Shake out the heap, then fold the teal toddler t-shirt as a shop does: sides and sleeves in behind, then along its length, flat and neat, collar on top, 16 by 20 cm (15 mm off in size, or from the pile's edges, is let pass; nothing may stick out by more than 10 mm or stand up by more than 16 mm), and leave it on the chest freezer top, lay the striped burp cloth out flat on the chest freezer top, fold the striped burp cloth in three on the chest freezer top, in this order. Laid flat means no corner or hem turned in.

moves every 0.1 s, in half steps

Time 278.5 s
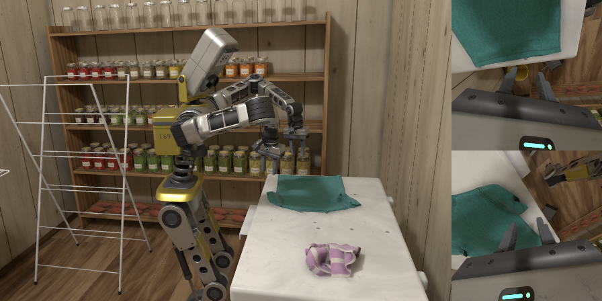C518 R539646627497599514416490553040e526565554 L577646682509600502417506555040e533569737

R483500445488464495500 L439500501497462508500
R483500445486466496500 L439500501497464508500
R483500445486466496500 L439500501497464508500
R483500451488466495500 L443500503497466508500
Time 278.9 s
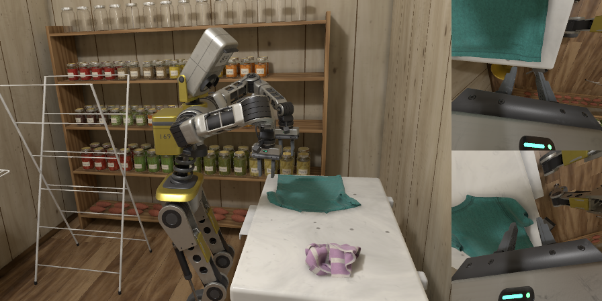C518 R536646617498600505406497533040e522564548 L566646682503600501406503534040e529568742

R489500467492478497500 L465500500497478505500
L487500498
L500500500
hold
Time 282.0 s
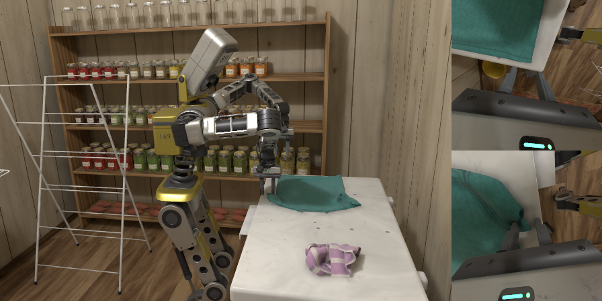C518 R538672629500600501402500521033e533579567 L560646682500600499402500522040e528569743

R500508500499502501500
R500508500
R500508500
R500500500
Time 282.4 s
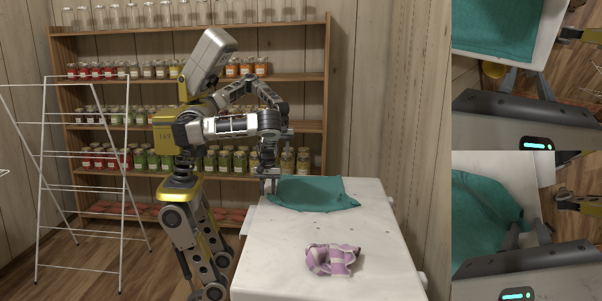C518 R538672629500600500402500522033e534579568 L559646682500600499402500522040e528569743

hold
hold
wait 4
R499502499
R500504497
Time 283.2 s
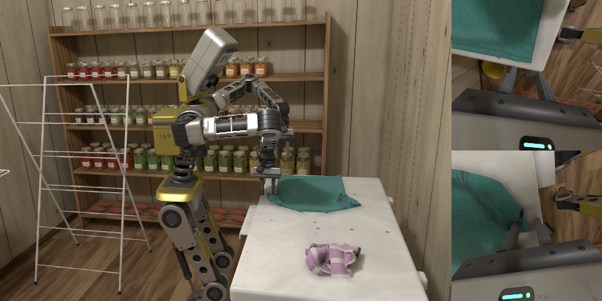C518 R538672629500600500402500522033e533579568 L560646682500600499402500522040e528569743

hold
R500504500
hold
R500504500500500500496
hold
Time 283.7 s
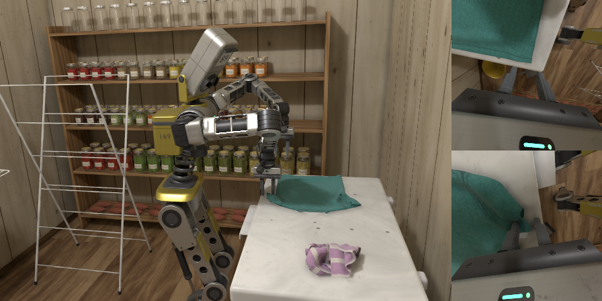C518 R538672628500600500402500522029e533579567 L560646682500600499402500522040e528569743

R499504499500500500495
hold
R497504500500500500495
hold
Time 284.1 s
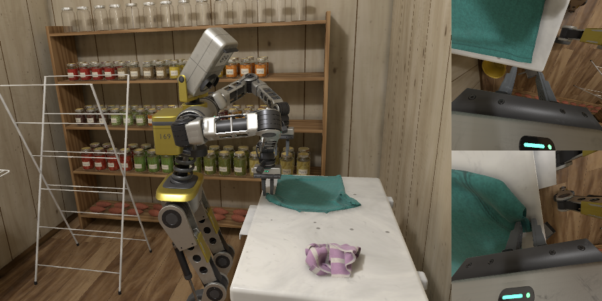C518 R538672628501600500402501522020e533579567 L560646682500600499402500522040e528569743

R500506500500500503492
R500504500
R497504500501500501497
hold
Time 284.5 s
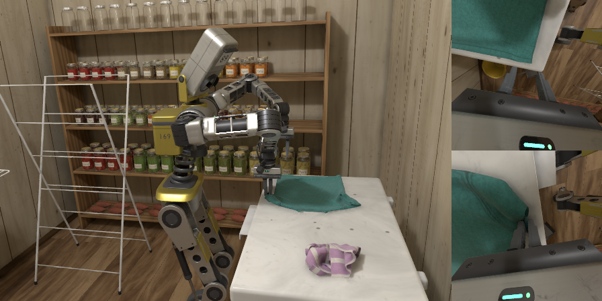C518 R538672628500600500402500522008e533579567 L560646682500600499402500522040e528569743

R499506499500500500497
hold
hold
R499504499
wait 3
R499506501
hold
hold
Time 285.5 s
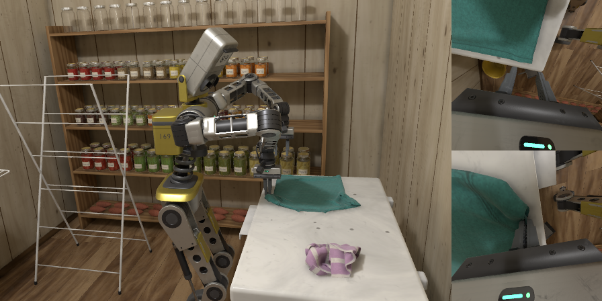C518 R538672629501600500402501522004e533579568 L560646682500600499402500522040e528569743

R499504499
hold
hold
R500506500
hold
hold
hold
hold
hold
hold
R497504500
hold
hold
R500506500
hold
hold
hold
R499504499
hold
hold
hold
R500506500
hold
hold
hold
hold
R499504499
hold
hold
hold
R500506500
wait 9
R500504500
hold
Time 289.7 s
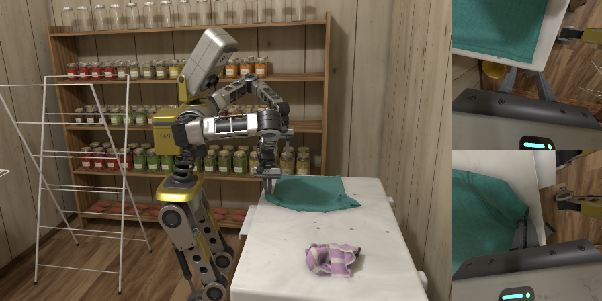C518 R538672628501600500402501522004e533579567 L559646682500600499402500522040e528569743

hold
R499506499
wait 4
R501488499
R504474499500500503500
R511464498
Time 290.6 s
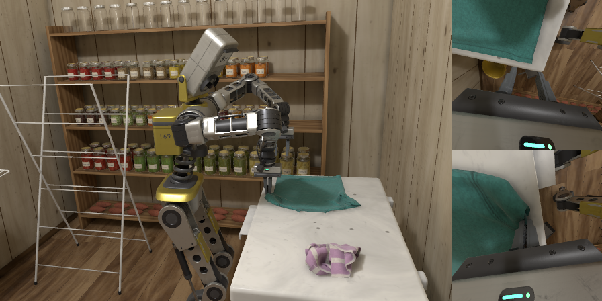C518 R538671628500600500402500522004e533578566 L560646682500600499402500522040e528569743

R517460495
R520456495
R520456495
R520458495
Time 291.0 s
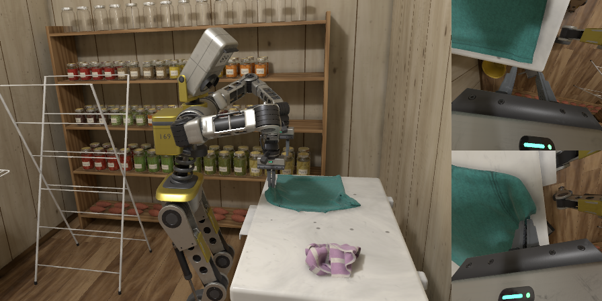C518 R542662627500600500402500522004e532573564 L560646682500600499402500522040e528569743

R517462495
R511476498
R504490499
hold
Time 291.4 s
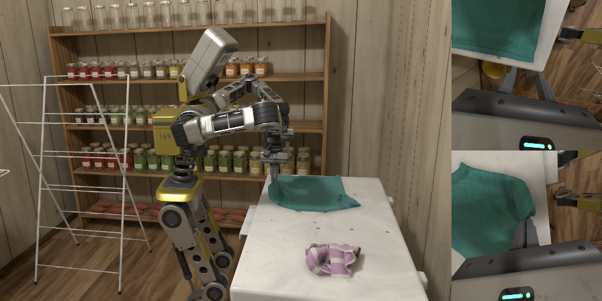C518 R545656627499600500402499522004e531571562 L560646682500600499402500522040e528569743

hold
hold
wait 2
L492534500499500496495
L482568500499500490490e502542511
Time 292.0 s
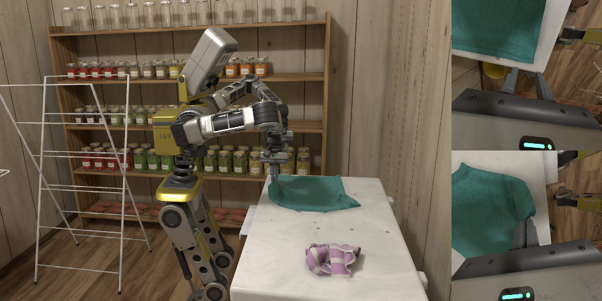C518 R545655626500600500402500522004e531571562 L558651682502600499402502522031e528570744

L476584500498500489500e505552509
L480582499498500489500e504552510
L489574499e505552506
R500502500 L494564500e509544498
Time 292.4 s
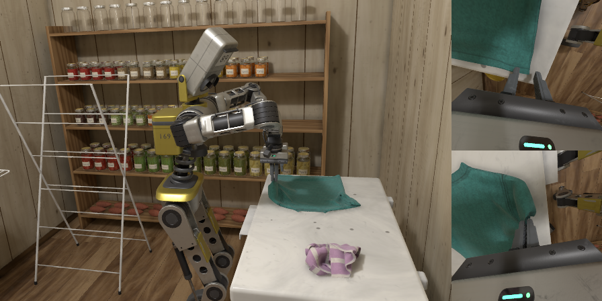C518 R545655627500600500402500522004e531571562 L555667682508600498403508521030e529581745

L500538500e509520492
L500514500
hold
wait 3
L500502500
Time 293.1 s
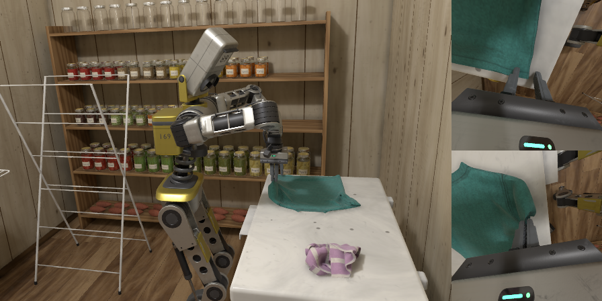C518 R545656627500600500402500522004e531571562 L555671682508600498403509522030e530583744

L500506500
L500510500
L500510500
L500510500
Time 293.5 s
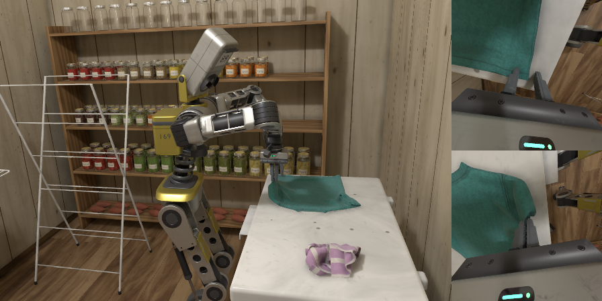C518 R545656627500600500402500522004e531571562 L555672682508600498403509522030e531584744

L500510500
L500500500
hold
hold
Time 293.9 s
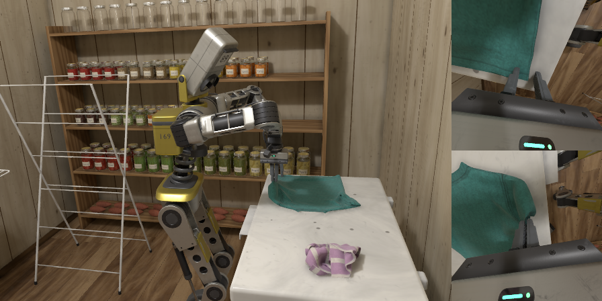C518 R545656627499600500402500522004e531571562 L555673682508600498403508522030e531584744

hold
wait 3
L500502500
L500502500500500500495
L503504500
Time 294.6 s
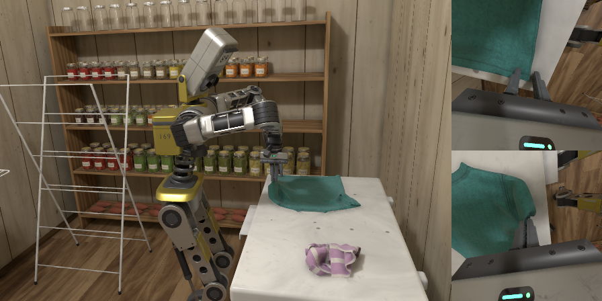C518 R545655627500600500402500522004e531571562 L555673682508600498403509522026e531585744

L503504500500500500495
hold
L504504499499500499490
L504504499499500499490
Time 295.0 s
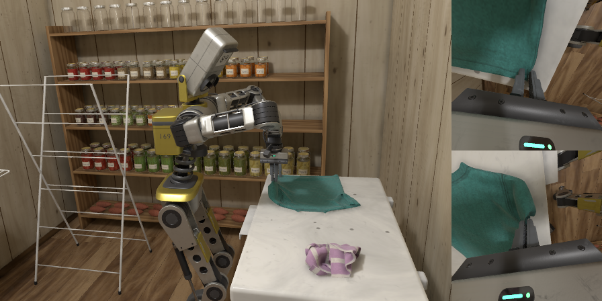C518 R545655627500600500402500522004e531571562 L556673682509600498403509522011e531585744

L503504500500500500497
L503504500
L503504500501500501497
hold
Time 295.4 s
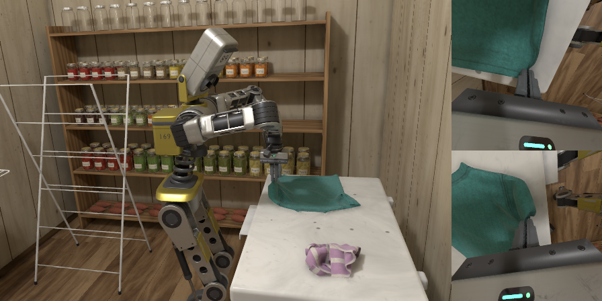C518 R545655627500600500402500522004e531571562 L556673682509600498403509522002e531585744

L501504501
L503504500500500500500
hold
hold
L501504501
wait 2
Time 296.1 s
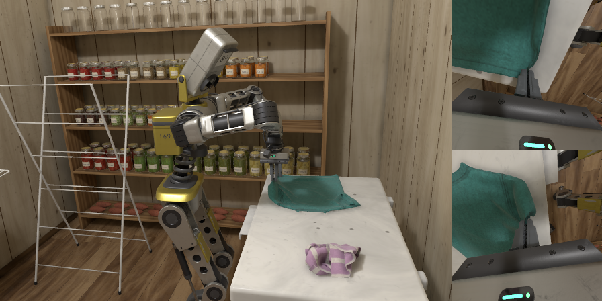C518 R545655627500600500402500522004e531571562 L557673682509600498403509521002e531585743

hold
R510496499 L503492500
R519492497 L508478500
R523490496 L511470498
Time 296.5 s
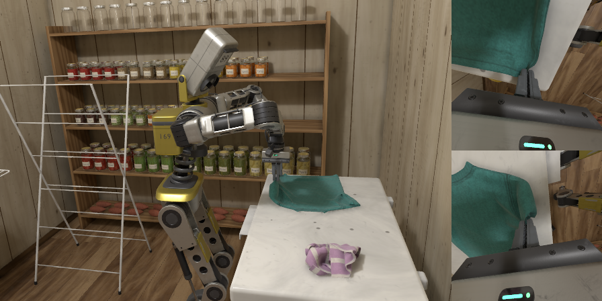C518 R546655626499600500402499522004e531571562 L557671682509600498403509522002e531584744

R524492497 L513470496501500501500
R529492496501500504500 L519474497503500506500
R533494498502500509500 L526478496504500513500
R537494496502500511500 L531480496503500516500
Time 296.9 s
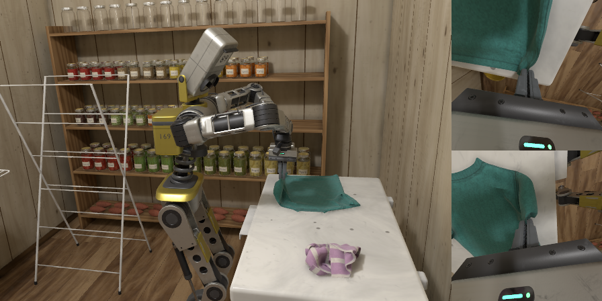C518 R553653625495600501403495522004e531572562 L562664681502600500402502521002e532581742

R536494495502500511500 L529480496503500516500
R536494495504500513500 L527482497502500514500
R534496496504500513500 L529482496502500514500
R537506496504500513500 L529494496505500517500
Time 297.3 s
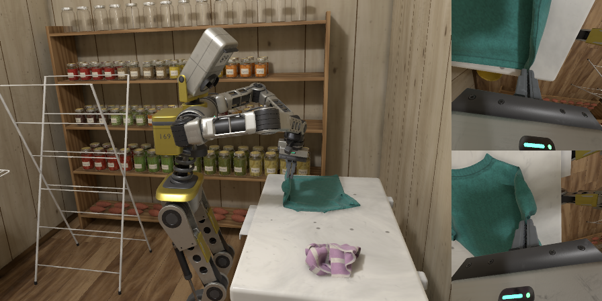C518 R561652624486599503403485522004e532576563 L568661680491600502403491521002e536580737

R537514496502498514500 L526504496505500520500
R537518493502500514500 L526512496505500520500
R536520495502500514500 L526512496503500519500
R536520495503500516500 L526510496503500519500
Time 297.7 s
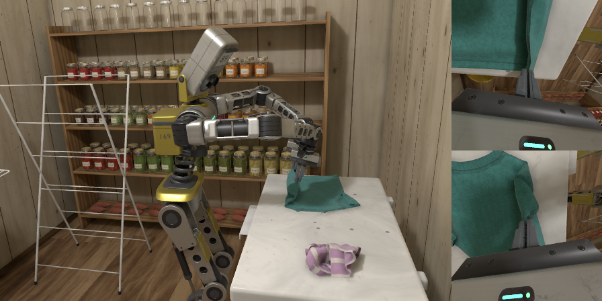C518 R569656623475597505406474521004e534583569 L574663679477597505405476521002e542583728

R536520495503500516500 L524510497503500519500
R530522497504500513500 L520512498503500516500
R523524498502500509500 L514514498504500513500
R520526498502500509500 L511516498504500510500
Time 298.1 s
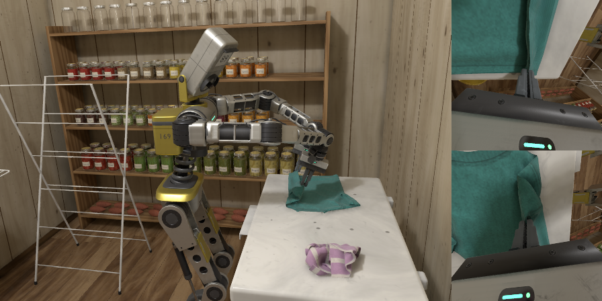C518 R575660622466594508408465520004e536591578 L578665678466594508409465520002e546587720

R519526497501500510500 L511516498504500510500
R517522498501500510500 L510514499502500509500
R514518498 L507510499501500507500
R514516498501500504500 L506508500501500504500
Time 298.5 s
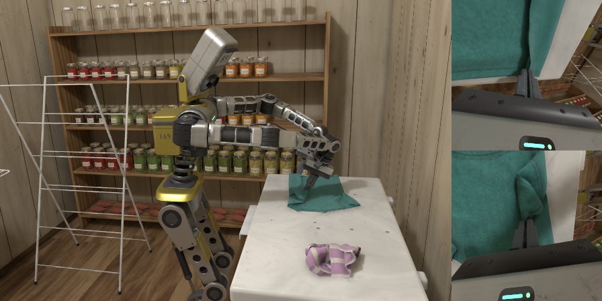C518 R578665622461591509411460519004e535598589 L579668678460591509411459519002e547591714

R509512498501500504500e483534583 L504506499501500504500
Re486520553
L500502500
hold
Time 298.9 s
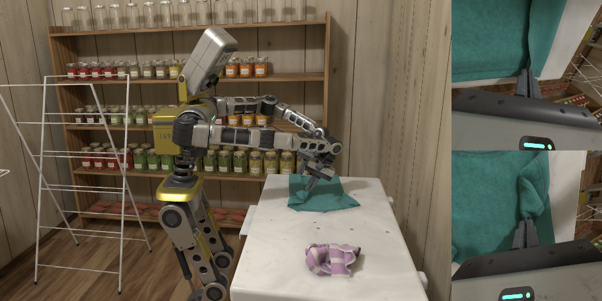C518 R579666622459591509411458519004e533602600 L580669678459591509411458519002e548592712

hold
hold
hold
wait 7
R506504500502490493500e512490468 L500502500
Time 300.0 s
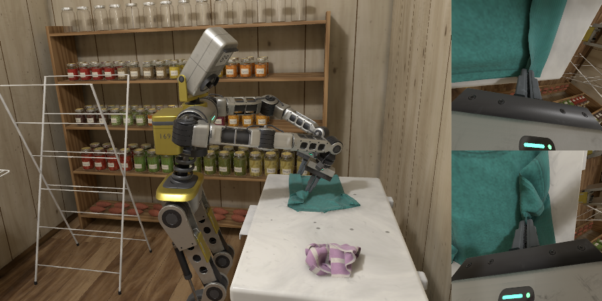C518 R579666622459591509411458519004e533602600 L580669678459591509411458519002e548592712

R510510499505478488500 L503504500
R513512496507474483500 L503504500
R513510499507474483500 L503504500
R513510499507474483500 L503504500
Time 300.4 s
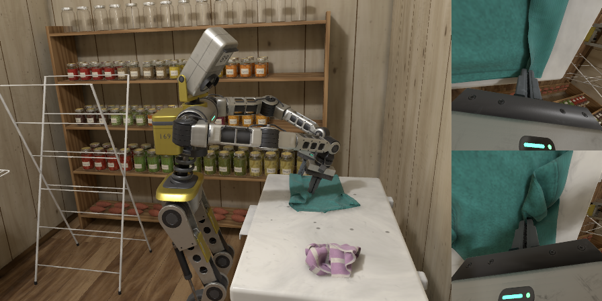C518 R582668621469595506405469499004e535599590 L581670678459591509411458519002e548593711

R513510499507476483518 L501504499499500501520
R509506498503484489500
L500502500
hold
hold
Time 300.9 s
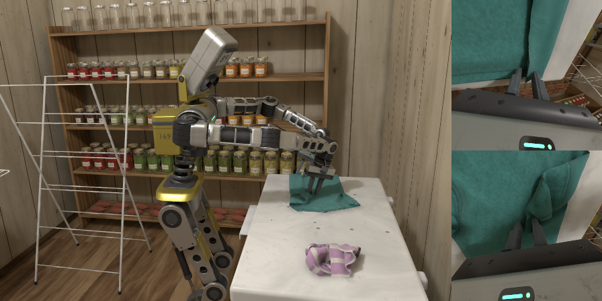C518 R583669621475597505404475490022e535598586 L581670678458590509412457520022e548593711

hold
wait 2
R513478496499500490503 L516480497499500493503
R523458490498500483500 L529460493499500487500
R513454472501502483500e501444438 L526456496498500486500
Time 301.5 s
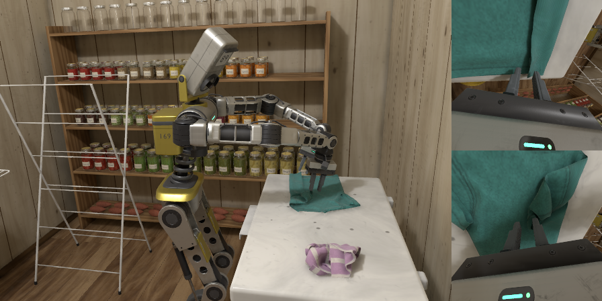C518 R586664620482598504402483490025e536594582 L584665677464593508409463520025e548591711

R491466460506504489500 L515468502498500486500
R481470449509506492500 L512472505497498484500
R479470449509508492500 L511472503497500484500
R479468449507508493503 L510472505498500486500
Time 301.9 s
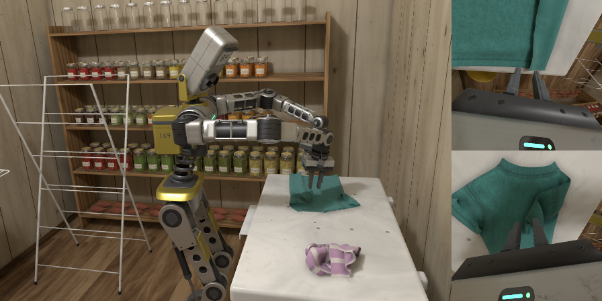C518 R582657609490599511401491494025e533584564 L587659678474596506406474520025e547585716

R479470449507506493500 L510472505496500487503
R479470449507504493500 L511472503495500486500
R479470449509506492500 L511470503497500484500
R480470448509506492500 L508472503498500486500
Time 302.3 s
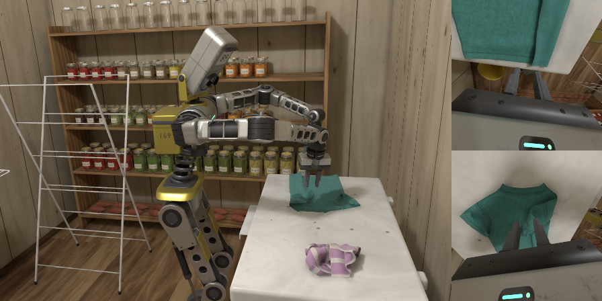C518 R577651598497599517400497498028e526579547 L589652679485599503403485521028e544581722

R481470449507506493500 L510472505498500486500
R480470451507506493500 L512472505496500487500e488476516
R480470451507506493503 L511470503496500487500
R480470448509506495500 L510470505498500486503
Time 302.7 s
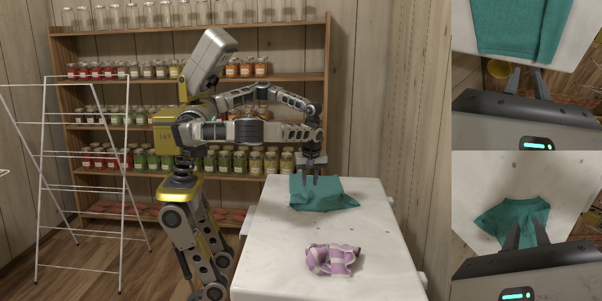C518 R573644588503597522400502502031e516577534 L591646680495600501402495521028e542576725

R481472452507506493500 L510472505498500486500
R487484471504504496500 L507484502498500491500
R496494490
L500500500500500500503
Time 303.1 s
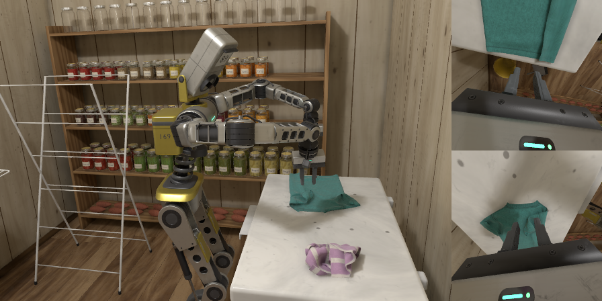C518 R571641582506597525400505505031e509577528 L593643680500600500402500521031e540574728

L500500500500500500503
hold
hold
L500502500
hold
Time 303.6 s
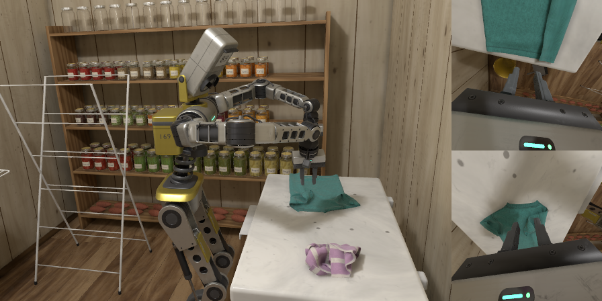C518 R571641583506597525400504505031e509577528 L593643680500600500402500521031e540574728

hold
hold
R500518530493508495500e515488516
R501534561486518491500
R500540578484522491500
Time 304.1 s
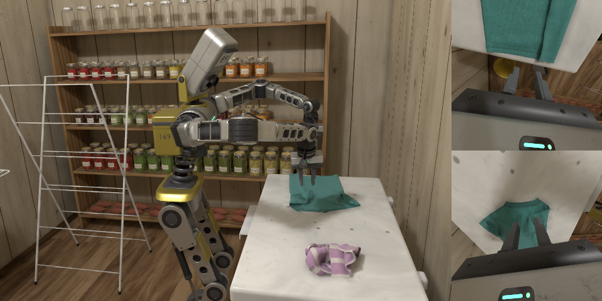C518 R571645589510597520401508511031e513575532 L592643680500600500402500521031e540574728

R499540576484524491500
R499542574482524489500
R499540574482524489500
R499540574482524489500
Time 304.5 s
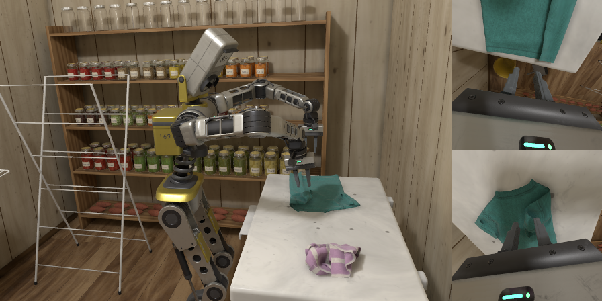C518 R571653605519598505405517526031e524573546 L592643680500600500402500521031e540574728

R499540571485522489500
R500538548492514494500
R503536521
R503534506
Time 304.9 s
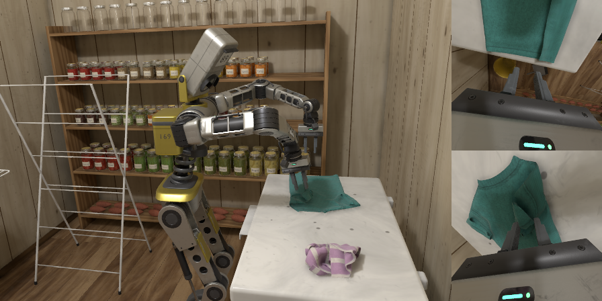C518 R571661615523597495409524534031e531576560 L592644680500600500402500521031e540574728

R504534504
R502534509e508514517
R502532509e508516517
R501520504e505512512
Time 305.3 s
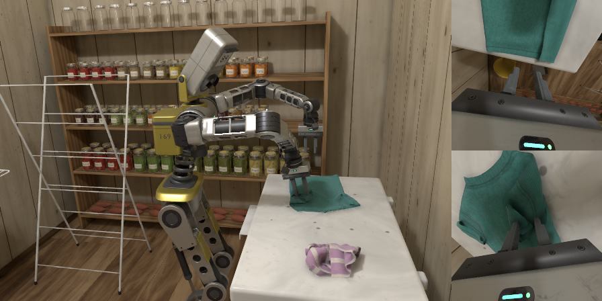C518 R572669617523597495409524534031e532580562 L592643680500600500402500521031e540574728

hold
hold
R501498499500500500492
R501500499
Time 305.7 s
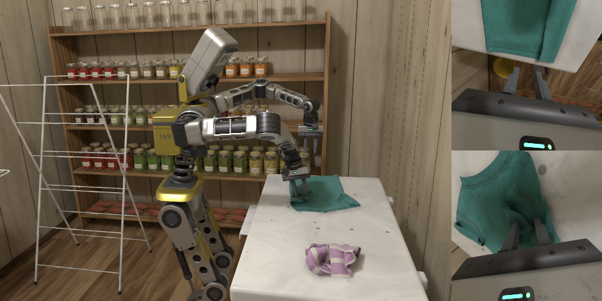C518 R572670617523597495409524534023e532580563 L592644680500600500402500521031e540574728

hold
R500500500500500500503
R500500500500500500495
R501500499500500500490
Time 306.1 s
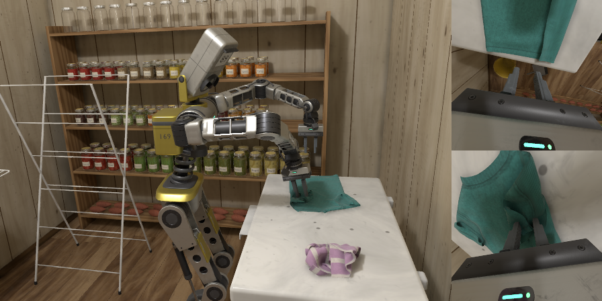C518 R572670617523597495409524534018e532580563 L592643680500600500402500521031e540574728

hold
R503500500500500500504
R501500501500500500496
hold
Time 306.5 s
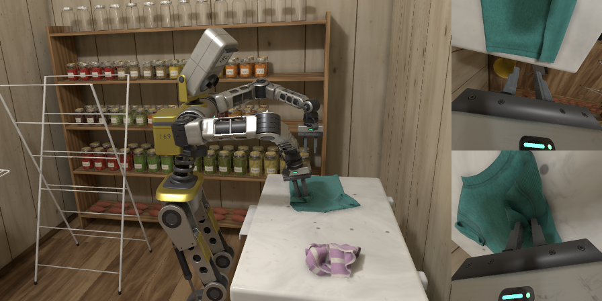C518 R573670617523597495409524534012e532581563 L592643680500600500402500521031e540574728

R500502500
hold
R500500500500500500496
R500500500
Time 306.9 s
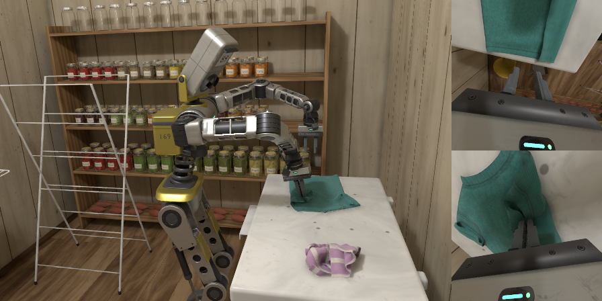C518 R573670617523597495409524534005e532581563 L592643680500600500402500521031e540574728

R501500499500500500495
R503500500
R503500500
hold
